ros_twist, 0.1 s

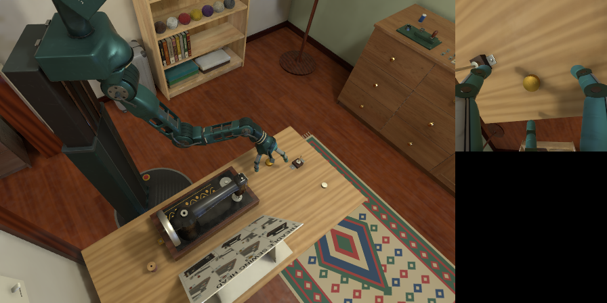R 629 -44 55, 26 -2 -97, -89 38 -25, 148, tips 0 -82 152, 71 41 152, -71 41 153. Base. Camera 342 -680 1113, 8 54 -84, 100 -10 3

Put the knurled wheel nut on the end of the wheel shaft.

twist: {linear: {x: 0.001, y: -0.001, z: -0.003}, angular: {x: 0.00, y: 0.00, z: 0.00}}
gripper: {position: 0.148}
thumb: {thumb_x: 0.000, thumb_y: 0.000, thumb_z: 0.000}
index: {index_x: 0.000, index_y: 0.000, index_z: 0.000}
middle: {middle_x: 0.000, middle_y: 0.000, middle_z: 0.000}
cmd_vel: {linear: {x: 0.000, y: 0.000}, angular: {z: 0.00}}
